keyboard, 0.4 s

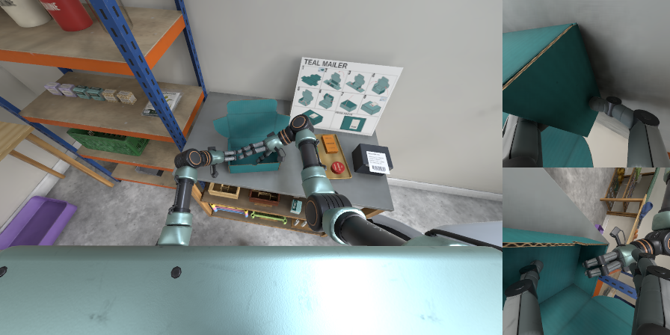R -2 610 403, -80 57 -19, -50 -81 -32, 126, tips 0 -74 146, 12 74 146, -12 74 147. L -95 661 450, 51 66 55, -86 44 26, 11, tips 0 12 128, 12 -16 131, -12 -16 131. Base. Head 0 60. Camera 687, 0 86 50, 100 0 0

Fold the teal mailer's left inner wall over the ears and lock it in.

L> r2 k2 q1 j1 x2 thumb 0 5 1 index 0 -4 2 middle 0 -4 3
